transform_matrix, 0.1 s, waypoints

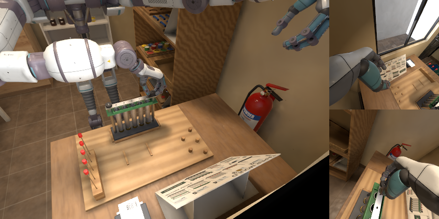R 510 227 250, 0 -1 -100, 9 100 -1, 20, tips 21 38 153, 33 77 154, 8 78 154. L 809 541 597, -26 -47 -85, -96 21 18, 42, tips 22 -27 153, 30 -89 155, 6 -89 154. Base. Camera 1145 -17 807, -63 32 -71, 41 91 4
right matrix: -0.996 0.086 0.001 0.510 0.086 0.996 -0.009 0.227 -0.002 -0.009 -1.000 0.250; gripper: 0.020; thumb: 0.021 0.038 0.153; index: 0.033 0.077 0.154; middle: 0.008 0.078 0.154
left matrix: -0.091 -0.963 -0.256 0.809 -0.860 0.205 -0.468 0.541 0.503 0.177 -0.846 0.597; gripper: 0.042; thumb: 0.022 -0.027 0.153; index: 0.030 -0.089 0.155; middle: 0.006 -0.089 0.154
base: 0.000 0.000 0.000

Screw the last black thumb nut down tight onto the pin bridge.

right matrix: -0.966 0.258 0.009 0.509 0.258 0.966 -0.001 0.227 -0.009 0.001 -1.000 0.250; gripper: 0.005; thumb: 0.023 0.053 0.148; index: 0.032 0.070 0.152; middle: 0.008 0.072 0.152
left matrix: -0.094 -0.963 -0.251 0.809 -0.862 0.205 -0.464 0.541 0.499 0.173 -0.849 0.596; thumb: 0.022 -0.026 0.153; middle: 0.006 -0.090 0.155
base: 0.000 0.000 0.001
